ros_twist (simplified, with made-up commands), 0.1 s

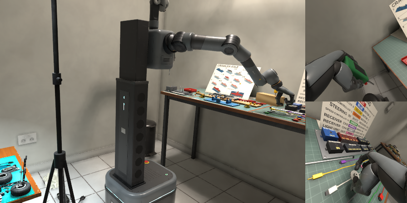R 569 -697 851, 5 -6 -100, 57 -82 7, 9, tips 17 28 107, 26 64 109, 6 43 74, -13 40 67. L 646 401 1072, 0 0 -100, -100 -8 0, 36, tips 16 -18 123, 26 -70 124, 6 -70 125, -16 -87 121. Base. Camera -980 -1182 1135, 65 73 -21, 75 -66 5

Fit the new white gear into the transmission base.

right_twist: {linear: {x: -0.017, y: -0.079, z: -0.028}, angular: {x: 0.00, y: -0.01, z: -0.33}}
right_gripper: {position: 0.009}
right_thumb: {thumb_x: 0.000, thumb_y: 0.000, thumb_z: 0.000}
right_index: {index_x: 0.000, index_y: 0.000, index_z: 0.000}
right_middle: {middle_x: 0.000, middle_y: 0.000, middle_z: 0.000}
right_ring: {ring_x: 0.000, ring_y: 0.000, ring_z: 0.000}
left_twist: {linear: {x: 0.000, y: 0.000, z: 0.000}, angular: {x: 0.00, y: 0.00, z: 0.00}}
left_gripper: {position: 0.021}
left_thumb: {thumb_x: 0.000, thumb_y: 0.000, thumb_z: 0.000}
left_index: {index_x: 0.000, index_y: 0.000, index_z: 0.000}
left_middle: {middle_x: 0.000, middle_y: 0.000, middle_z: 0.000}
left_ring: {ring_x: 0.000, ring_y: 0.000, ring_z: 0.000}
cmd_vel: {linear: {x: 0.000, y: 0.000}, angular: {z: 0.00}}
